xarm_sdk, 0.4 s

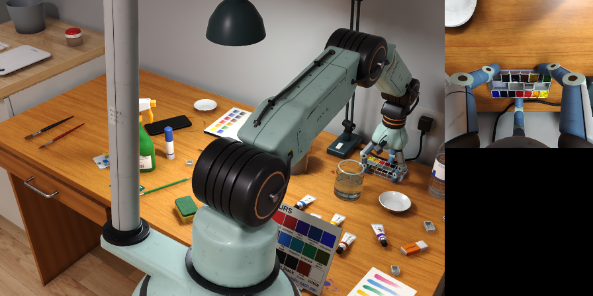R 629 -53 765, 0 0 -100, 52 85 0, 76, tips 0 -45 147, 39 22 147, -42 24 147. Base. Camera -570 -357 1615, 67 49 -56, 58 -82 -1
arm.set_servo_cartesian([628.6, -52.6, 765.2, -179.9, -0.2, 148.7])
arm.set_gripper_position(456)
arm.move_thumb(0.0, -44.8, 147.0)
arm.move_index(39.4, 22.3, 147.0)
arm.move_middle(-41.7, 24.1, 146.8)
base.move(0.0, 0.0, 0.0)

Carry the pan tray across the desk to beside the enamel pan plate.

arm.set_servo_cartesian([628.7, -52.5, 765.1, -179.9, -0.2, 148.7])
arm.set_gripper_position(335)
arm.move_thumb(0.0, -35.9, 145.3)
arm.move_index(27.3, 15.9, 144.2)
arm.move_middle(-30.4, 17.4, 144.9)
base.move(-0.1, 0.1, 0.0)
